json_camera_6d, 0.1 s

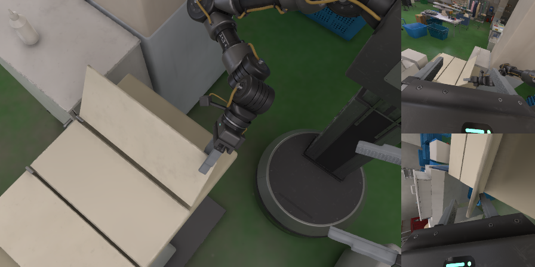R 10 72 872, -53 77 34, 1 -40 92, 52. L 192 71 441, -87 -28 41, 43 -84 32, 110. Camera 999, -1 -35 -94
{"right": {"position": [0.010, 0.072, 0.872], "rotation": [-0.845, -0.495, -0.202, 0.013, -0.398, 0.917], "gripper": 0.052}, "left": {"position": [0.192, 0.071, 0.441], "rotation": [-0.257, -0.458, -0.851, 0.429, -0.843, 0.324], "gripper": 0.110}}

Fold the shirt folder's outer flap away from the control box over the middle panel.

{"right": {"position": [-0.012, 0.094, 0.848], "rotation": [-0.790, -0.542, -0.287, 0.050, -0.524, 0.850], "gripper": 0.052}, "left": {"position": [0.192, 0.072, 0.442], "rotation": [-0.257, -0.457, -0.851, 0.429, -0.843, 0.323], "gripper": 0.110}}
